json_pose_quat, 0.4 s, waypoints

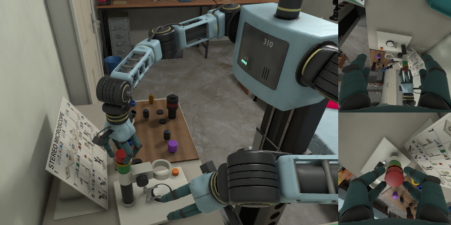R 554 11 261, 0 -1 -100, 61 -79 1, 37, tips 18 -27 131, 19 26 131, -19 27 131, -19 -26 131. L 444 275 347, 6 -54 -84, 99 12 0, 112, tips 19 66 131, 19 -66 131, -19 -66 131, -19 66 131. Base. Camera 623 567 811, -29 -75 -59, -93 36 1
{"right": {"position": [0.554, 0.011, 0.261], "rotation": [0.004, 0.946, 0.324, -0.002], "gripper": 0.037, "thumb": [0.018, -0.027, 0.131], "index": [0.019, 0.026, 0.131], "middle": [-0.019, 0.027, 0.131], "ring": [-0.019, -0.026, 0.131]}, "left": {"position": [0.444, 0.275, 0.347], "rotation": [0.212, 0.637, 0.716, -0.191], "gripper": 0.112, "thumb": [0.019, 0.066, 0.131], "index": [0.019, -0.066, 0.131], "middle": [-0.019, -0.066, 0.131], "ring": [-0.019, 0.066, 0.131]}, "base": [0.000, 0.000, 0.000]}

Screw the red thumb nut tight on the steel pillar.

{"right": {"position": [0.555, 0.011, 0.261], "rotation": [0.001, 0.639, 0.769, 0.000], "thumb": [0.018, -0.026, 0.131], "index": [0.019, 0.027, 0.131]}, "left": {"position": [0.444, 0.274, 0.347]}}
